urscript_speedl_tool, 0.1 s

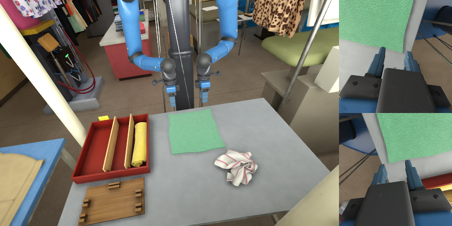R -50 592 760, 0 100 -7, 5 -7 -100, 42. L 131 591 772, 0 100 -7, -7 7 100, 44. Base. Camera 708, -8 66 75, 99 12 0

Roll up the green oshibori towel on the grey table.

speedl(in_tool([0.000, -0.007, 0.067, 0.00, 0.00, 0.00]), a=5) # right
rq_move(140) # right
speedl(in_tool([0.002, 0.011, 0.069, 0.00, 0.00, 0.00]), a=5) # left
rq_move(136) # left
set_base([0.000, 0.000, 0.00])
